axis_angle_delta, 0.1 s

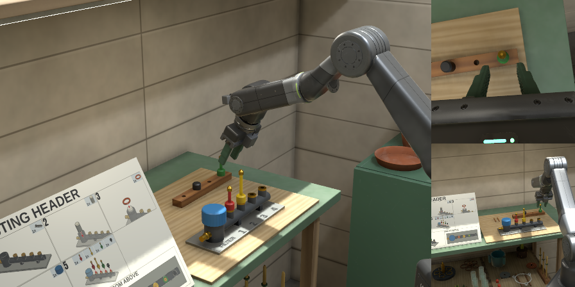R 522 -608 91, 31 -34 -89, -74 -67 0, 42. Camera 792 1131 796, -12 -93 -35, -99 14 -1

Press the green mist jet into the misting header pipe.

position: 0.7 -0.9 -2.0; rotation: -0.86 -0.51 0.01 0.3
